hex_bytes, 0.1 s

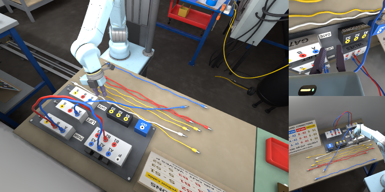R -131 556 381, 25 92 -29, 91 -33 -27, 29. Camera 665, 8 82 56, 100 -9 0

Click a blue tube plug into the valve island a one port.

8578B98587DC8858CB979
